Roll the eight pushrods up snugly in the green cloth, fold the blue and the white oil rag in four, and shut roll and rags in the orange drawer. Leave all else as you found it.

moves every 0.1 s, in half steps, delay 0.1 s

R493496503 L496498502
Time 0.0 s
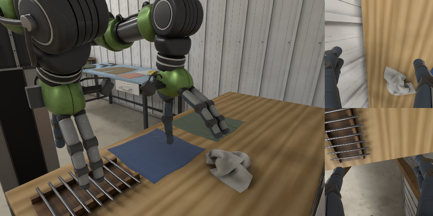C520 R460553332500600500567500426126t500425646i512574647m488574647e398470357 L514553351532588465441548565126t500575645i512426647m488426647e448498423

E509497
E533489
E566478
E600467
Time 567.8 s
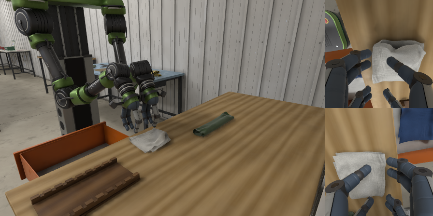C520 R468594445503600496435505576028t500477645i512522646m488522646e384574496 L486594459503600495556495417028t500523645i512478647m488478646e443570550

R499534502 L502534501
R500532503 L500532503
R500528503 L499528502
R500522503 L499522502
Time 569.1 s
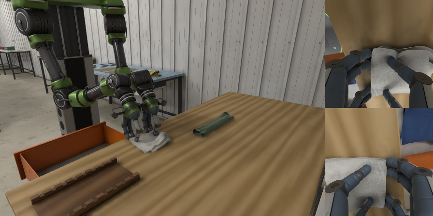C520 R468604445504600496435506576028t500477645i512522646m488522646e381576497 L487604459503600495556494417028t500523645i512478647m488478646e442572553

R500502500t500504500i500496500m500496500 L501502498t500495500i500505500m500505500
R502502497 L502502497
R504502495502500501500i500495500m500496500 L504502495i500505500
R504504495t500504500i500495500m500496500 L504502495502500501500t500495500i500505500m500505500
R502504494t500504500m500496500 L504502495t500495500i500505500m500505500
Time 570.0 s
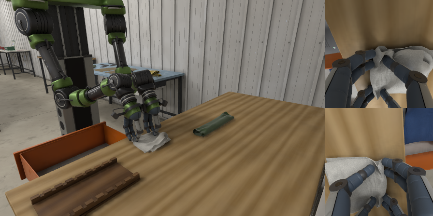C520 R469603444503600496435505576013t500484645i512513647m488516647e382575496 L488603457502600496556495417012t500515646i512487647m488486647e443570551

Ri500495500m500494500 L501504498502500501500t500495500i500507499m500507499
Rt500504501i500495500m500494500 Lt500494500i500507499m500507499
Rt500505500i500495500m500493499 Lt500499500i500508499m500508499
Rt500506500i500495500m500493499 Lt500499499i500508499m500502499
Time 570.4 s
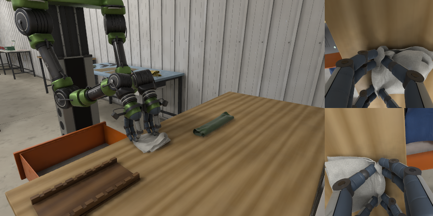C520 R469603443503600497435504576005t500487646i512508647m488512647e383574496 L488603457502600496556496417006t500512647i512490648m488489648e444570550

Rt500501500i500495500m500493500 Li500509499
Ri500494500m500494500 Lt500491497i500507497m500508497
R499506502m500494499 Lt500480491i500515492m500516493
Rt500506497i500494497m500494497 Lt500471483i500522486m500523488
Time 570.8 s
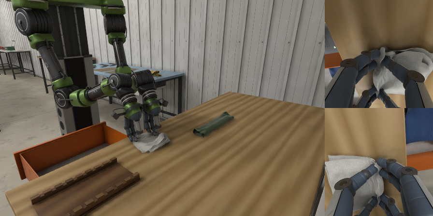C520 R469603443503600497435504576000t500489646i512504648m488506648e383574496 L488603457502600496556496417002t500512646i512494648m488492647e444570550

Rt500518491i500486492m500486492 Lt500469481i500525485m500525487
Rt500528484i500478487m500478488
Rt500531481i500476485m500476486 Lm500525487
hold
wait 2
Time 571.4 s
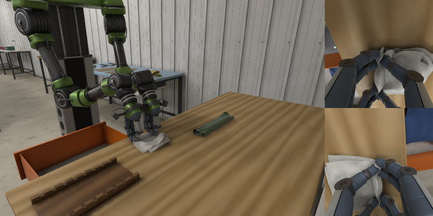C520 R469603443503600497435504576000t500491644i512503647m488505646e383574496 L488603457502600496556496417000t500510645i512494647m488493647e444570550

R499502502 L500500503
R499500502
R500496500 L502496501
R498492499 L500490500
R498486499 L500484500
R500480500 L500478500
R500472500 L500472500
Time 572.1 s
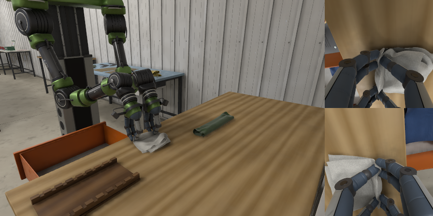C520 R469602443502600498435503576000t500492644i512503647m488504646e383574495 L488602457501600497556496417000t500510645i512494647m488493647e444570550

R501466498498500499500 L501466498t500471482
R502462497498498499500 L501462498498498499500
R502460497 L502460497
R504458495498498499500 L504460498
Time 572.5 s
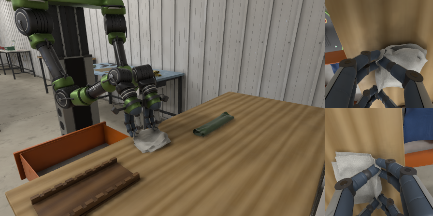C520 R470597443503600497434504575000t500492644i512503647m488504646e385574495 L489597456502600496556496417000t500508644i512495647m488494646e445569549

R502456497 L503458500498498499500
R501456496498498499500 L503456500498496499500
R501454496 L503452500
R500450497498496499500 L500450500500496497500
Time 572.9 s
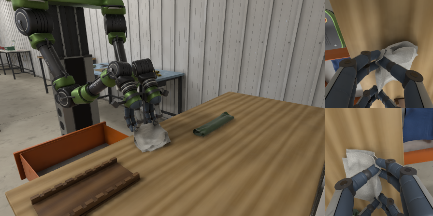C520 R471591442503600497434505575000t500492644i512503647m488504646e387572493 L489591456502600495557495418000t500508644i512495647m488494646e445568547

R500448497 L502448501500496497500
R500448497498496499500 L499448502498494499500
R500446497 L499446502498494499500
R497446500498496499500 L496446505498494499500
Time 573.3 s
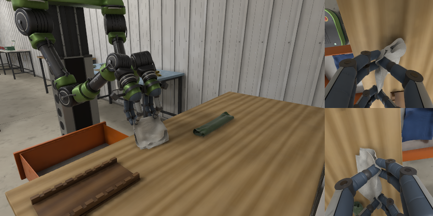C520 R471583441504600496432506573000t500492644i512503647m488504646e390571492 L489582455503600495559494420000t500508644i512495647m488494646e446566544

R494448505497496498500 L494448508
R487450510497496498500 L489452514498496499500
R482452514497496498500 L483454520497496498500
R478456519497496498500 L478458523497494498500
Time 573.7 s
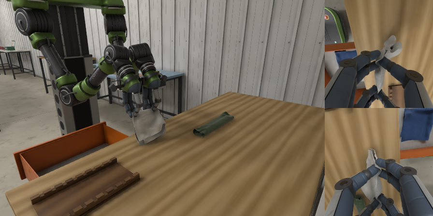C520 R470575442506600495431508572000t500492644i512503647m488504646e392569491 L488574456504600494561493421000t500508644i512495647m488494646e446564542

R476460522497496498500 L474460528497494498500
R471466526497496498500 L470466530495496496500
R466472529495496496500 L465472534496496495500
R459480532495496496500 L460482537496496495500
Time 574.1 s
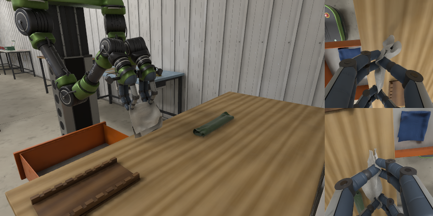C520 R466568445507599493429510570000t500492644i512503647m488504646e391570491 L484568460506599491563490423000t500508644i512495647m488494646e445565543

R455488534495496496500 L455488541496496495500
R453492537496496495500 L451494543495496496500
R453496537496496495500 L449496545495498496500
R454498535496496495500 L451498543495498496500
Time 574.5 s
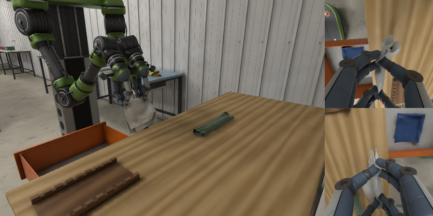C520 R460566450510599491428514568000t500492644i512503647m488504646e387573495 L477566466509599489564486425000t500508644i512495647m488494646e441569547

R458498533495496496500 L456498539
R465500527 L465498531497498498500
R476500519 L475500524
R484500511498500499500
